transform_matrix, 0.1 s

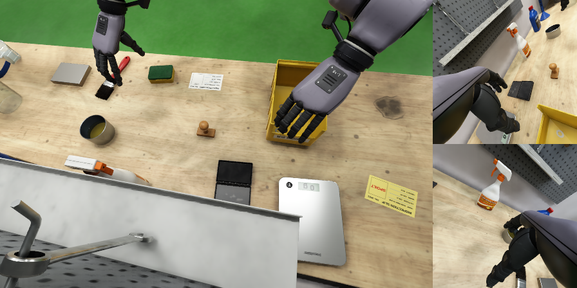R 589 -202 203, 0 0 -100, 100 0 0, 96, tips 15 -12 123, 26 105 124, 5 106 125, -16 106 122, -40 102 103. L 535 276 227, 9 -3 -100, -93 35 -10, 74, tips 15 -2 125, 25 -91 126, 5 -91 125, -15 -92 122, -38 -93 108. Base. Camera 809 278 647, -28 -27 -92, -51 85 -9
right matrix: 0.000 1.000 -0.001 0.589 1.000 0.000 0.001 -0.202 0.001 -0.001 -1.000 0.203; gripper: 0.096; thumb: 0.015 -0.012 0.123; index: 0.026 0.105 0.124; middle: 0.005 0.106 0.125; ring: -0.016 0.106 0.122; little: -0.040 0.102 0.103
left matrix: -0.347 -0.933 0.091 0.535 -0.938 0.346 -0.029 0.276 -0.005 -0.096 -0.995 0.227; gripper: 0.074; thumb: 0.015 -0.002 0.125; index: 0.025 -0.091 0.126; middle: 0.005 -0.091 0.125; ring: -0.015 -0.092 0.122; little: -0.038 -0.093 0.108
base: 0.000 0.000 0.000

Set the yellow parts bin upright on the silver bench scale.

right matrix: 0.000 1.000 0.000 0.589 1.000 0.000 0.000 -0.202 0.000 0.000 -1.000 0.203
left matrix: -0.497 -0.859 0.125 0.513 -0.868 0.493 -0.062 0.289 -0.009 -0.139 -0.990 0.216; gripper: 0.055; thumb: 0.015 -0.013 0.125; index: 0.023 -0.081 0.126; middle: 0.005 -0.080 0.125; ring: -0.014 -0.081 0.122; little: -0.036 -0.085 0.109
